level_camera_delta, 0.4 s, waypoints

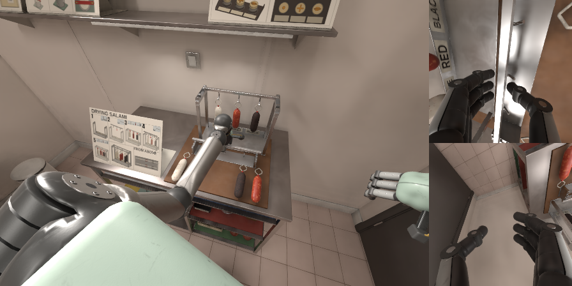R 450 390 190, 27 87 41, -84 1 55, 45, tips 0 -32 145, 23 31 146, 0 31 147, -23 31 146. L 60 651 611, 10 94 33, -26 35 -90, 23, tips 0 20 145, 23 -19 147, 0 -20 146, -23 -18 147. Base. Camera 1587, 0 72 69, 100 0 0

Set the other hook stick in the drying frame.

R500500500500500500501t500500500i500500500m500500500r500500500 L500500500500500500487t500496500i500507500m500508500r500507500 B500500500
